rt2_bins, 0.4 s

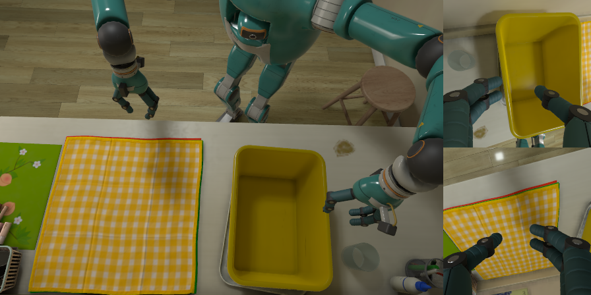R 611 -53 235, 15 14 -98, -44 90 6, 39, tips 0 -30 145, 12 26 146, -12 26 146. L 555 526 332, 27 -7 -96, 38 -91 18, 47, tips 0 34 145, 12 -30 146, -12 -30 146. Camera 814 356 960, -33 -20 -92, -60 80 4

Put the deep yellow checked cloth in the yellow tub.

0 174 122 73 134 117 155 163 128 120 130 128 136 129 128 136 129 140 149 112 121 114 150 163 128 126 128 128 128 128 128 128 128
